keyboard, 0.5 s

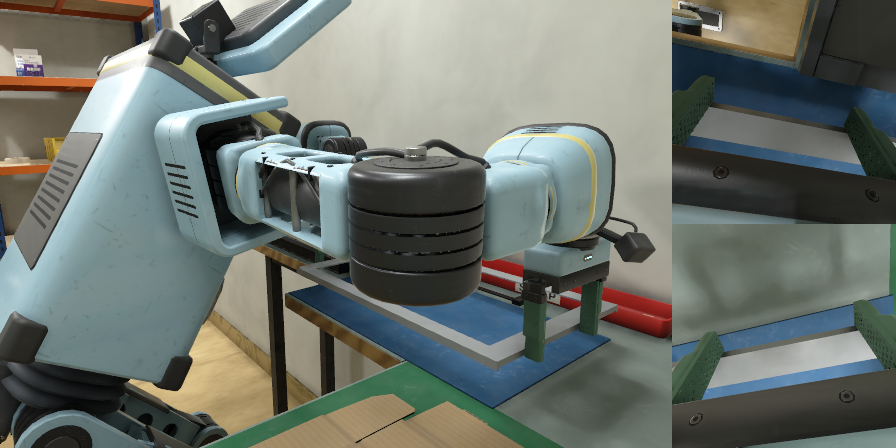R 279 269 539, 1 100 -4, -83 -1 -56, 110. L 12 274 937, -2 100 4, 83 0 56, 110. Base. Camera 332, 0 22 98, 100 2 0

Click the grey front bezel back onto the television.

R> d1 r26 s1 L> a1 r26
